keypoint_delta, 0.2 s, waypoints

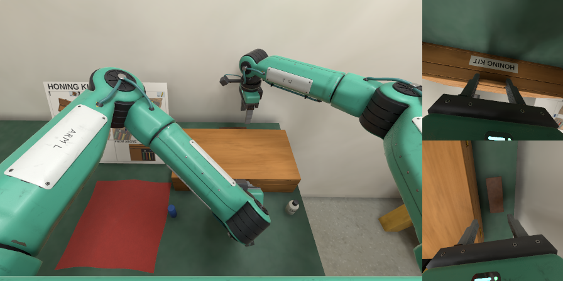R 134 513 587, 0 100 -1, -10 1 100, 68. L 77 553 300, 2 67 74, -100 0 2, 60. Base. Head 0 48. Camera 1435, 0 75 66, 100 0 0

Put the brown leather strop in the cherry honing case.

R497507513494500500503499501 L499502500505502498495503498 B500500500
